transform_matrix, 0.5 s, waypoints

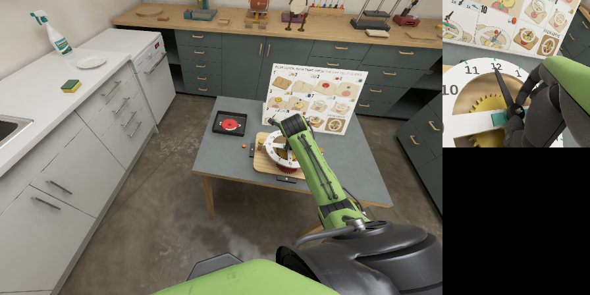R 489 -438 82, -1 -1 -100, 42 -91 1, 9, tips 17 30 106, 19 63 109, 6 45 63, -10 43 56. Base. Camera 122 -21 669, 59 -17 -79, -27 -96 0
matrix: 0.907 0.420 -0.013 0.489 0.420 -0.907 -0.013 -0.438 -0.017 0.006 -1.000 0.082; gripper: 0.009; thumb: 0.017 0.030 0.106; index: 0.019 0.063 0.109; middle: 0.006 0.045 0.063; ring: -0.010 0.043 0.056
base: 0.000 0.000 0.000

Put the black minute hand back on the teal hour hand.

matrix: 0.927 0.374 0.012 0.489 0.374 -0.927 0.000 -0.438 0.011 0.004 -1.000 0.082; gripper: 0.000; thumb: 0.019 0.036 0.103; index: 0.020 0.054 0.105; ring: -0.010 0.044 0.056
